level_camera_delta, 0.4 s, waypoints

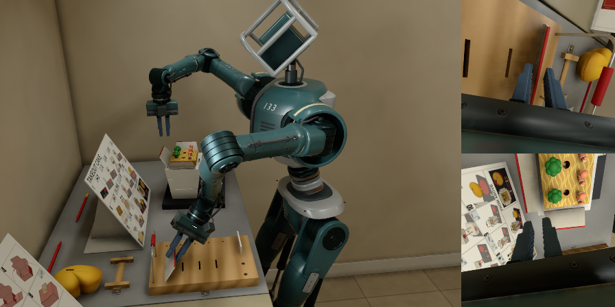R -257 545 1530, 0 100 0, 99 0 10, 14. L -185 768 1075, -54 75 -38, -78 -61 -9, 18. Base. Camera 836, -1 38 92, 100 2 0

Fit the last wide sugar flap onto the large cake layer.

R500500500 L497506498500500500488 B500500500
